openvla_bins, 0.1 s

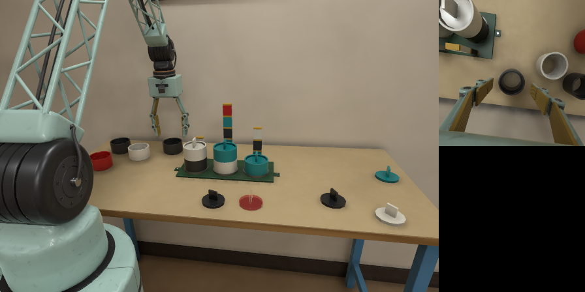R -212 -63 1209, 4 92 40, -98 -4 18, 110. Base. Camera 1289, -3 -92 -39

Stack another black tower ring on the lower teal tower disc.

128 134 130 128 128 128 159 128 128 128
